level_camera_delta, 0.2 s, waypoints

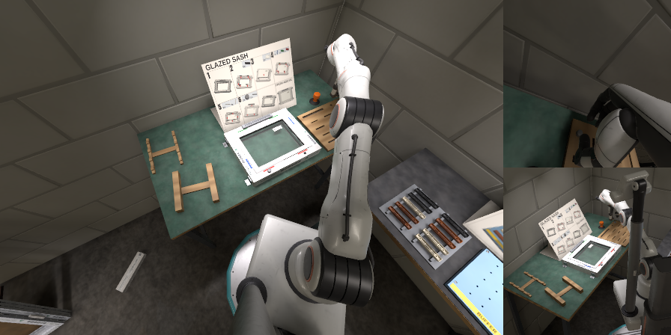R 465 648 780, 0 100 1, 97 0 25, 17, tips 24 39 155, 24 94 157, 9 61 106, -14 57 94, -30 55 85. Base. Camera 698, 0 88 48, 100 0 0

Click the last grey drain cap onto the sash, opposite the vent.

R500504500500500500499t500501500i500500500m500500500r500500500l500500500 B500500500
